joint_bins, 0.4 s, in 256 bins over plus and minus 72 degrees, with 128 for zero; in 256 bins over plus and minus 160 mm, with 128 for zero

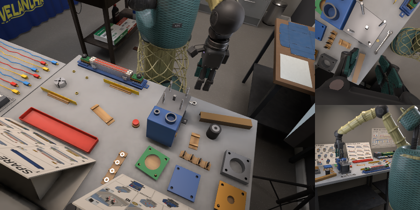R joints 151 -12 4 91 9 -60 114, 772 -73 220, -1 -1 -100, -95 32 1, 58. Torso joints 550. Base. Camera 1212 -364 668, -60 18 -78, 19 98 8

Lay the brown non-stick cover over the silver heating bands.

114 126 143 113 116 128 149 132 129 128 128 128
